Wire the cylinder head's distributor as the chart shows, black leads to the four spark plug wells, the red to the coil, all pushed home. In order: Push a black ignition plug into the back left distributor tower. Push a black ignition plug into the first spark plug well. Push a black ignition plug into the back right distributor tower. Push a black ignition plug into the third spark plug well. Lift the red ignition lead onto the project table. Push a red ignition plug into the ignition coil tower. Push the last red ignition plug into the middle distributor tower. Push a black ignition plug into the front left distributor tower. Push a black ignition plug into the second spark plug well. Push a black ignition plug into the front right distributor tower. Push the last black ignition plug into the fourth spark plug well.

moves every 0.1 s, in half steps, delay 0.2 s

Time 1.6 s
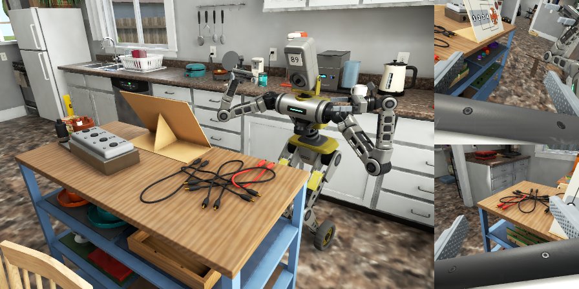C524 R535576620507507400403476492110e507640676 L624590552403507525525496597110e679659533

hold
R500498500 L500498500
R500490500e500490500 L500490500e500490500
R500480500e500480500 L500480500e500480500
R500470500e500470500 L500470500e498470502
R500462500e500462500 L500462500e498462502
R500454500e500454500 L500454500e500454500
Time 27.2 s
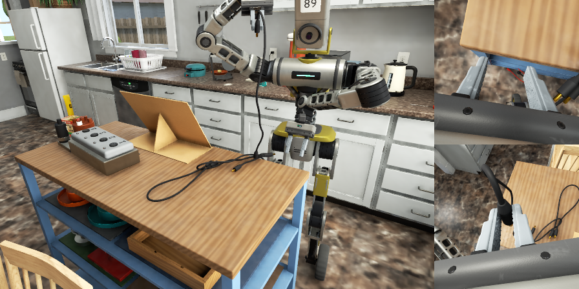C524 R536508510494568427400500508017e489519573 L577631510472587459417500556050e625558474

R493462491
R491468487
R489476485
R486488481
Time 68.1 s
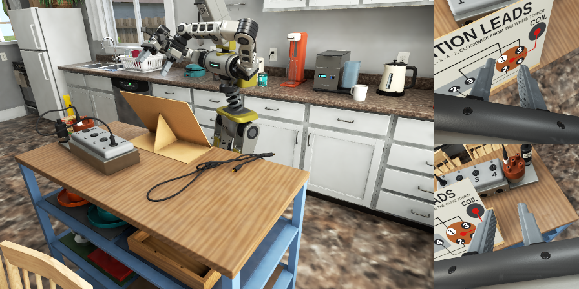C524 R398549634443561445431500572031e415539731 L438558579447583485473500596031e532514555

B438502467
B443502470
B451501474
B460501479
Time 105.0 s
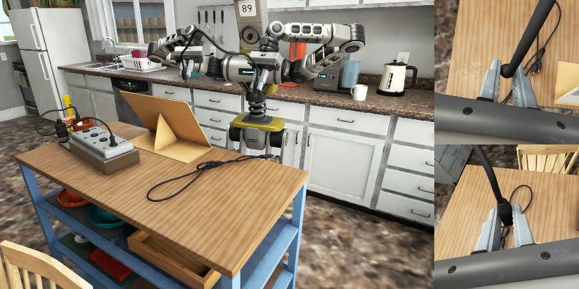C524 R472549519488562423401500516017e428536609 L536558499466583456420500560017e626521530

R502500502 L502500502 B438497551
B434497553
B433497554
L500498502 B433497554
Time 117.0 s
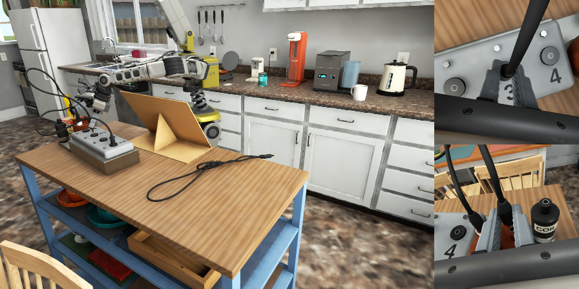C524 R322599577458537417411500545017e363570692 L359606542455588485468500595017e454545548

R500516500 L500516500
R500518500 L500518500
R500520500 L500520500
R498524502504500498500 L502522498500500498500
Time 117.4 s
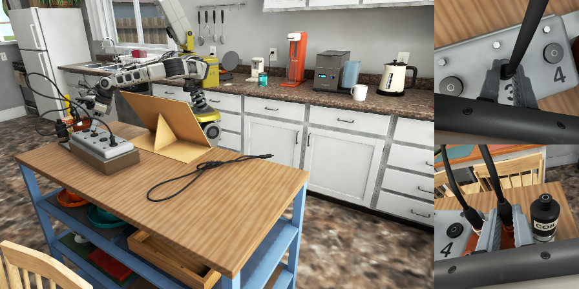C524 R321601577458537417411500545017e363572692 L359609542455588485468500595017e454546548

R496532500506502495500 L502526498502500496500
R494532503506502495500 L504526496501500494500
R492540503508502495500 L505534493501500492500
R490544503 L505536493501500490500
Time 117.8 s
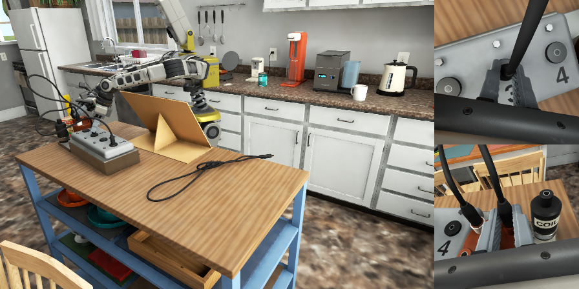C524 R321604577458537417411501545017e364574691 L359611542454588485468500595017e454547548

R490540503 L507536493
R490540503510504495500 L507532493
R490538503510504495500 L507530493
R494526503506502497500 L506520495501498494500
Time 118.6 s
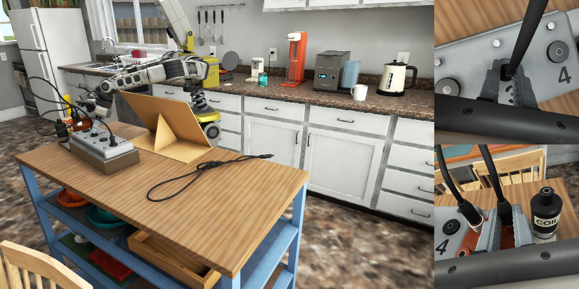C524 R321605577458538417411501545017e364574691 L359612542455588485469500595017e454548548

R500494502500500502500
hold
hold
R500496500500500500510 L500498500500500500510
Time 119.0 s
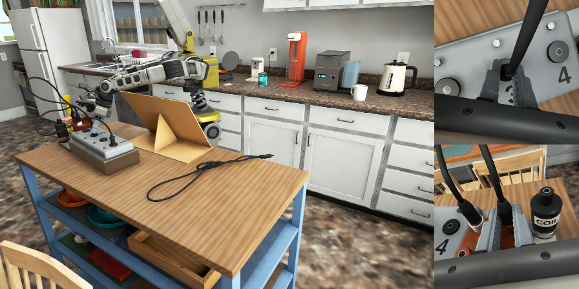C524 R321605577458538417411500545017e364574691 L359612542455588486469500595017e454548548

R500498502500500500508 L502498500500500500508
R505500508 L506490501
R508494517 L510484503
R515478529502500498500 L519466506
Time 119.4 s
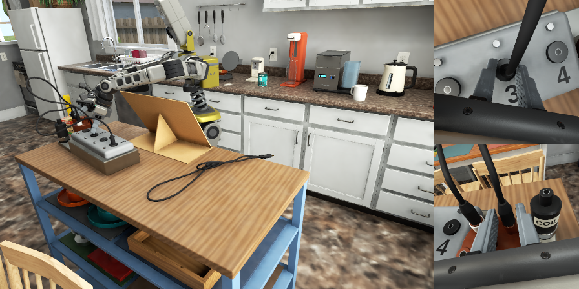C524 R321604577458538417411500545025e364573691 L359612542455588486469500595025e454548548

R519464538 L527448510
R520444540502502500500 L535432513e538472497
R515426539502504498500 L541422512
R513412535502506498500e487444533 L543416512
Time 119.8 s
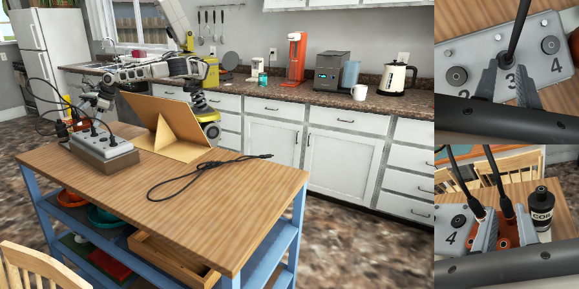C524 R325599584458539418411500545025e361572698 L363603544455588486469500595025e458546547

R511408533504506498500e490436527 L545414514
R511406533504508496500e494436525 L546412516e524488500
R511406533504508496500e498440522 L546412516e534484503
R511408535504508498500e502442522 L540418521e531478505
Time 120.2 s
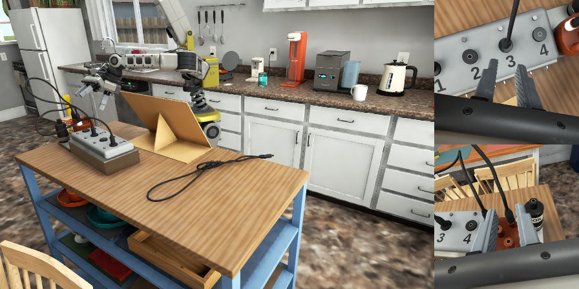C524 R327580591455541421413501549025e358562706 L373585547455588486469500595025e468540546

R512414541504508498503 L533424531498502500503
R513432555506510495500 L515444553498504502500
R512452571507512493500 L499462574500506504503
R514468587507514493500 L486474590498508504500
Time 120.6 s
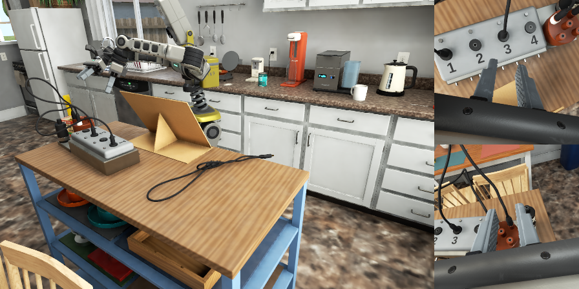C524 R330561600451544425416501555028e358550712 L381568553454588485470500595028e474536547

R515478597507516493500 L480480596498510504500e469464517
R515484603509518493500 L479482600499510506500
R515486603509518491500e516474569 L479484598499510506500
R517486601509518491503 L478484594499510506500
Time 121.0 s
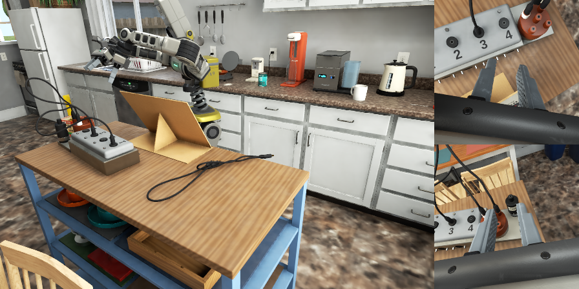C524 R333554619446551433423502564028e359544724 L377562572450586487476500597029e470530550

R517486601509518491500 L482484588501508506500
R515486599509518493500 L486488568500506504500
R514486591507516493500 L490494543500504502500
R512490567505512493503 L494496521500502502500
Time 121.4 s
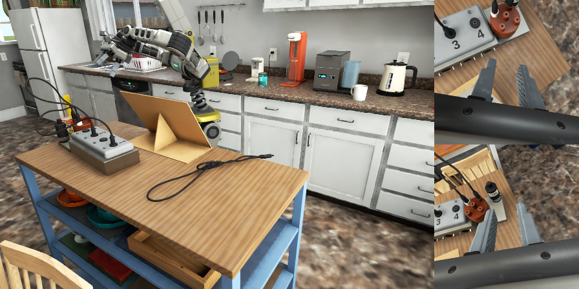C524 R337551641441558444432501573028e362540739 L373559591446583490482500598029e462523554

R506494544506508495500
R502498520 L500500500
R501500506
hold
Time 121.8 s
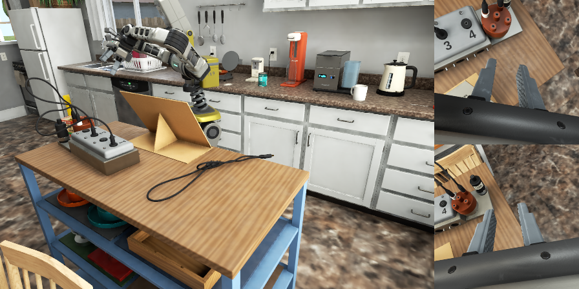C524 R339549654438562451438500578031e366539749 L372558595445583490483500599029e459521556

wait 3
B497500503
B489500512
L502500500 B478500526
L506498499 B466499541
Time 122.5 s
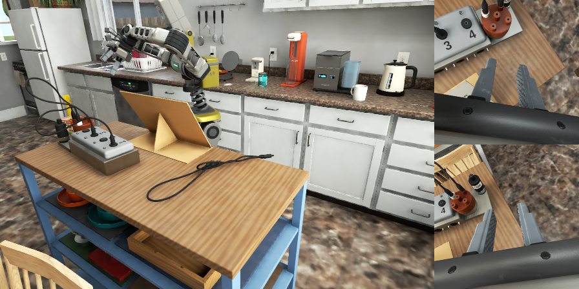C524 R339549654439562451438500578031e366539749 L372558595445583490483500598029e459521557

R506496499 B456498553
R504498500 L506498499 B448497562
R502498500 B442496568
B438496573
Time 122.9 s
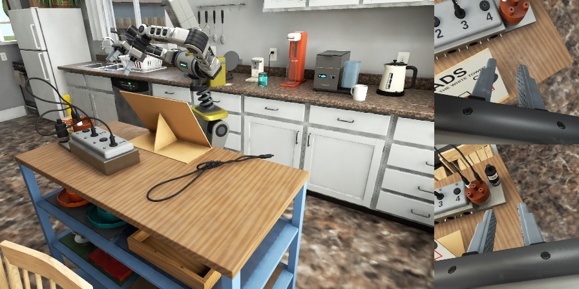C524 R357549644446562443428500569031e372539741 L398558590447583483470500595029e495522566

B437496576
B439496575
B442496571
B447496564
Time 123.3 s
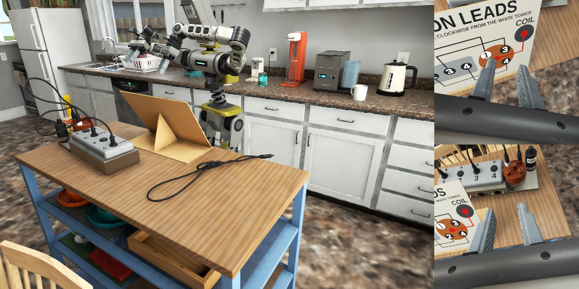C524 R385549636458562434416500554031e380539734 L436558591451583473452500588029e530522582

B454497555
B463498544
L496502498 B474499531
R496502498 B486500518
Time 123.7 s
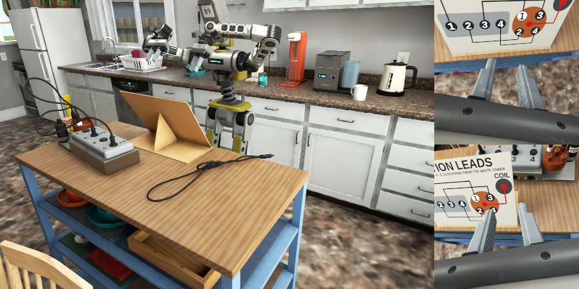C524 R414549632471562427407500537031e390538728 L473558598457583464436500577029e567522608

B496500507
R496504498 L494502497 B500500506
B501500513
R500500502 B500500522
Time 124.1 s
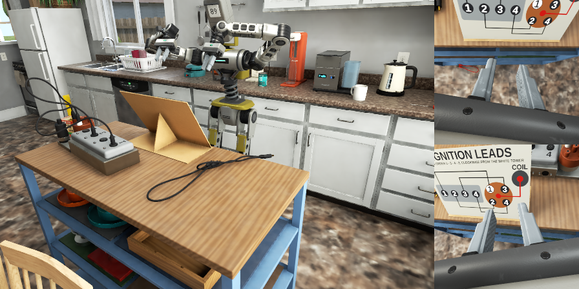C524 R423549633476562425405500531031e394539726 L484558602459583461431500573029e578522618

R504498500 L504500500 B500500530
L504500500 B499500537
B499500544
B500500551
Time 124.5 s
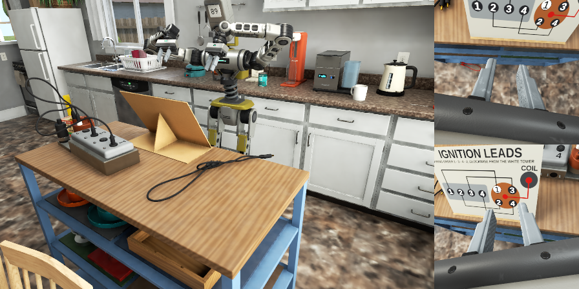C524 R428549627480562424403500525031e393539719 L490558600462583459427500568029e583521621

B500500557
B500500563
B500501568
R502500500 L502500500 B500500572
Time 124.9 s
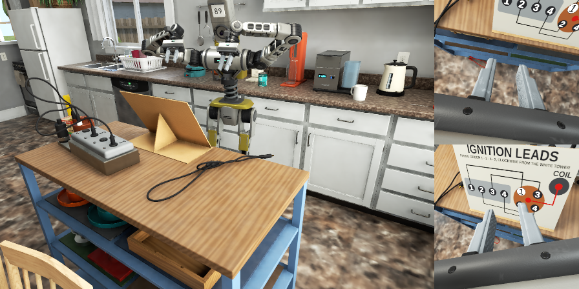C524 R443549615492562422401500511031e394539701 L508558597468583454418500557029e597522632

B500500576
B500500579
B500500582
B500500583
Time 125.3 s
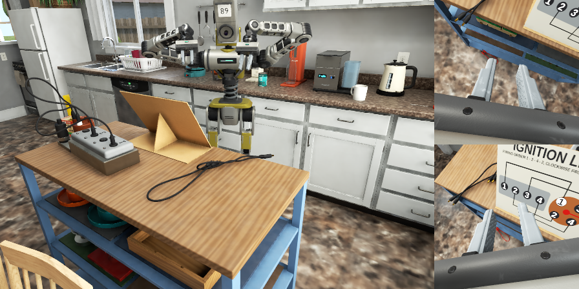C524 R467549601508562422401500489031e401539675 L535558598479583448408500538029e614522651

B500500584
B500500585
B500500585
B500500583
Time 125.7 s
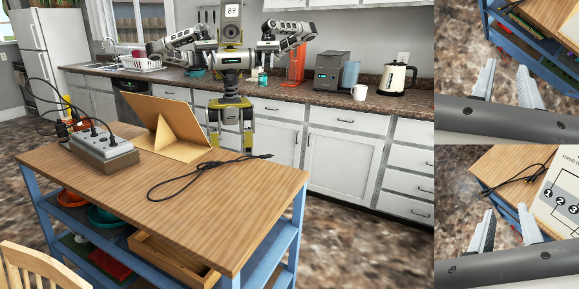C524 R497549592527562427406500465031e416539647 L564558606492583445401500514029e628522676

B500500580
B500500578
B500500575
B500500571
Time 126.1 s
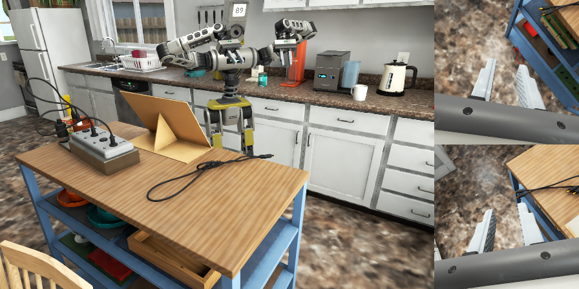C524 R529549591545562436418500443031e436539624 L590558621506583444401500489029e634522705

B500500566
B500500560
B500500554
B500500548
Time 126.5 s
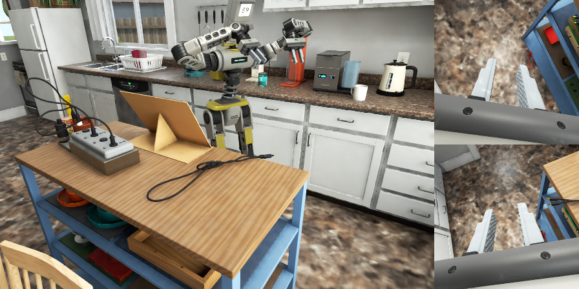C524 R556549596557562447432500427031e458539609 L609558639518583447405500468029e635522730

B500500542
R498498500 B500500535
L498500498 B500500527
R498500498 B500500519
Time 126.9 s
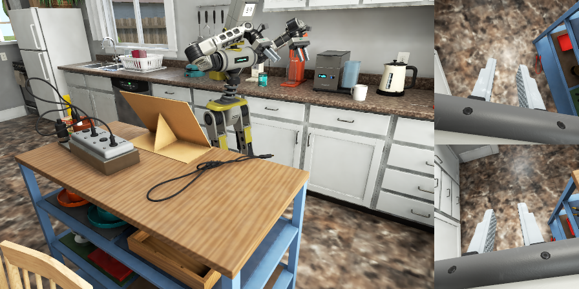C524 R574549604565562456443500418031e475539602 L620558653525583450411500455029e632522747

B500500511
R498500498 B501500504
B507500499
L500500498 B516500497
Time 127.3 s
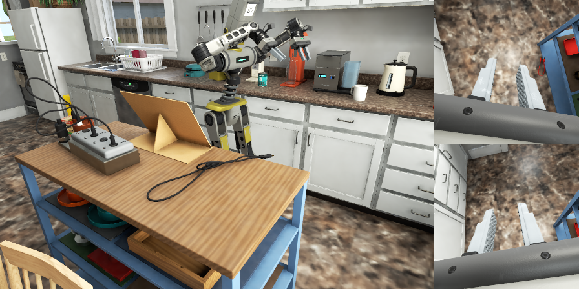C524 R581549607567562460448500414031e482539599 L624558659528583452414500449029e630522754

B527500496
B537500495
B545500494
B552500493
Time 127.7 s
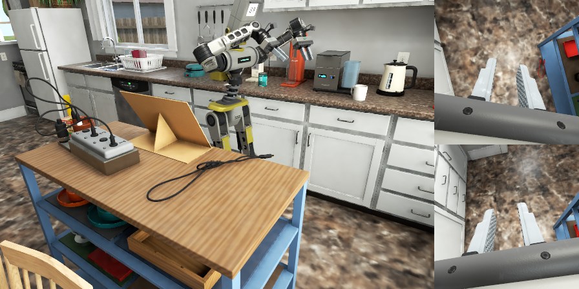C524 R584549603567562459448500415031e485539595 L627558654528583452414500450029e634521749

B559499492
R502502498 B564499492
B567499491
B569500490
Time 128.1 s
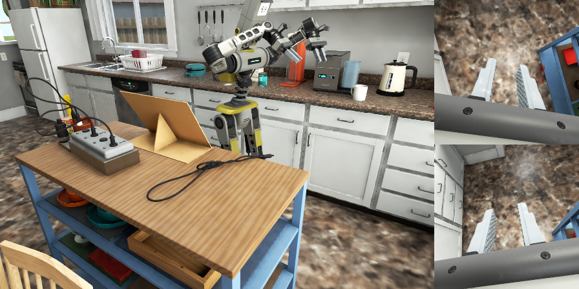C524 R596549585566562458446500416031e498539580 L641558637527583451413500452029e650521731

B569500490
L500500500 B567500491
B564499491
B560499492
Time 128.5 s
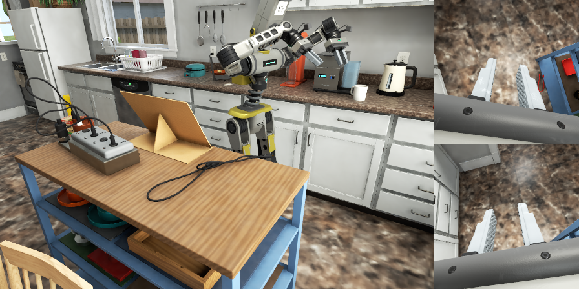C524 R613549562565562456444500417031e515539560 L660558612526583450411500454029e671521706

B554499492
B547500493
B539500495
B530500496
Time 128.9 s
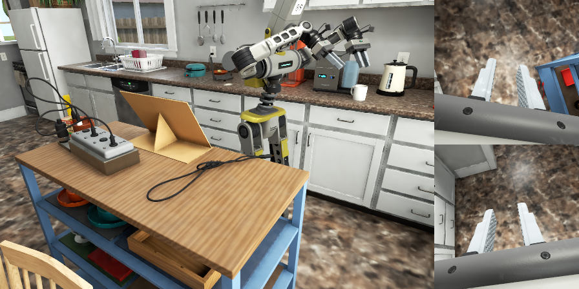C524 R627549540564562455442500419031e529539541 L675558589524583450410500456029e688521683

B520500497
B510500498
hold
hold
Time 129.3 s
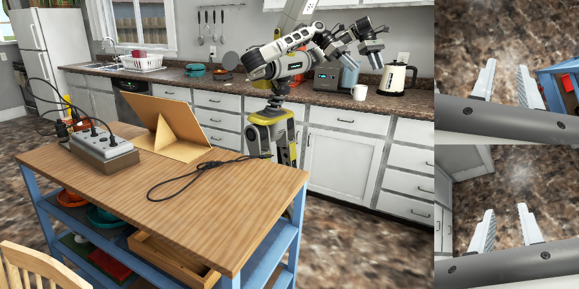C524 R635549529563562454441500420031e536539531 L683558577524583450409500458029e697521671

hold
hold
hold
R500500502
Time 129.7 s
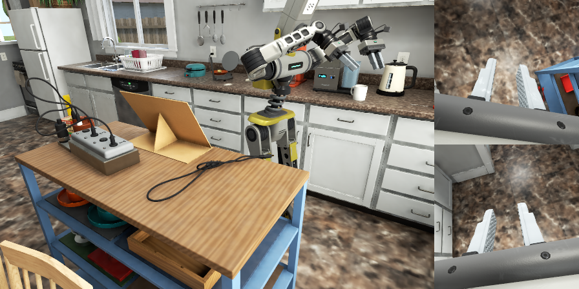C524 R634549529563562454441500420031e536539531 L683558577524583449409500458029e698521670

R505504506502498500500
R511510511506494499500
R518518517510490499500
R522524526514488497500
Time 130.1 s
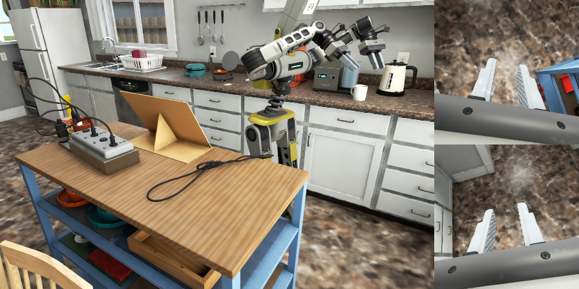C524 R635549529564562454441501419031e536539530 L683558577524583449409500458029e698521670

R527530534518486496500
R532532543522482496500
R537534551526480494500e521534490
R539536557532478493500e525540490
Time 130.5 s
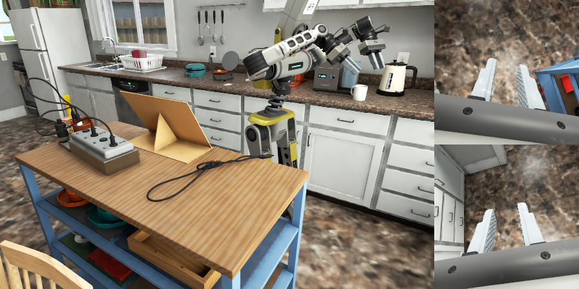C524 R639554534568565466448510415031e538542529 L683558577524583449409500458029e698521670

R540536565535476491500e521546490
R538532571539476488500e521548492
R537526575543476486500e522552494
R537518577549478484500e522556496
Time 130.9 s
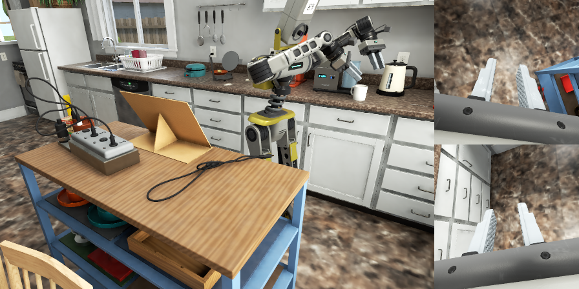C524 R648562547574566492463531413031e543549527 L683558577524583449409500458029e698521670

R535512577553480483500e520562498
R532504571559482481500e520570502
R528492566562486478500e517578507
R527484552564490478500
